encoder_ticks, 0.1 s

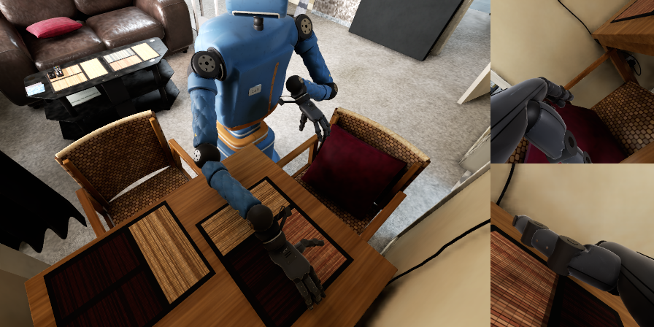R joints 64 33 -24 57 37 -39 3, 816 -424 21, 42 -1 -91, 91 -4 42, 54, tips 116 36 57, 29 106 123, 6 107 125, -18 107 121. L joints 48 19 -71 139 -11 -115 66, 438 51 14, 26 0 -97, -97 0 -26, 96, tips 17 13 122, 29 -106 123, 6 -107 125, -18 -107 121. Torso joints 193. Camera 842 -641 757, -49 38 -79, 63 77 -1
2774,2418,1775,2698,2468,1610,2084,54,116,36,57,29,106,123,6,107,125,-18,107,121,2597,2266,1245,3628,1918,744,2803,96,17,13,122,29,-106,123,6,-107,125,-18,-107,121,193

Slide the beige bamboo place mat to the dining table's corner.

2802,2384,1763,2596,2492,1672,2030,54,116,36,57,29,106,124,6,107,125,-18,107,121,2597,2267,1245,3628,1918,745,2803,96,17,13,122,29,-106,123,6,-107,125,-18,-107,121,193
